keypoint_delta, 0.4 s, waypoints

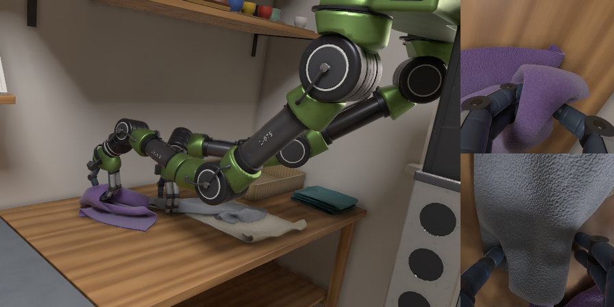R -150 510 1303, 0 100 0, 48 0 -88, 83, tips 0 -49 148, 12 51 148, -12 52 149. L -332 464 1197, -10 99 9, -91 -13 40, 5, tips 0 10 142, 12 -12 145, -12 -13 145. Base. Camera 533, 3 23 97, 99 -13 0

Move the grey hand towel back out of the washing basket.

R500504500502499496498501504t500501498i500495498m500496498 L500500500504502499495500502t500483490i500515493m500516492 B500500500
